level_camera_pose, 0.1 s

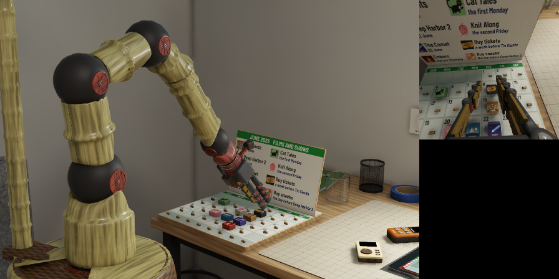R 140 715 1984, 46 77 44, 69 0 -72, 37. Base. Camera 785, 0 26 97, 100 1 0
R535679746546577544569500428037 B500500500

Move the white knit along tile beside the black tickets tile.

R529678749552577538560500420037
